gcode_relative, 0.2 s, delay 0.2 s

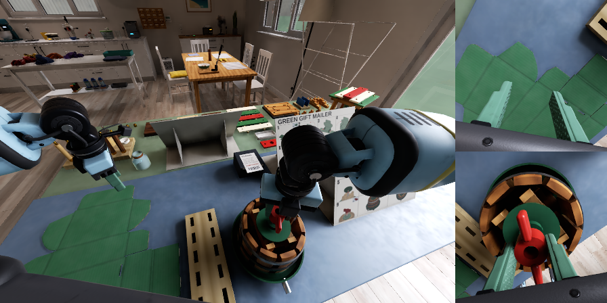R 376 -95 214, 1 0 -100, -8 -100 0, 37. L 419 369 220, 1 0 -100, -70 -72 0, 50. Base. Camera 183 10 588, 73 9 -67, 12 -99 0

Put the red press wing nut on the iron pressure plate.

T1 G91 G1 X0.0 Y0.0 Z0.0 A0.2 B-0.1 C-6.9 S23.8
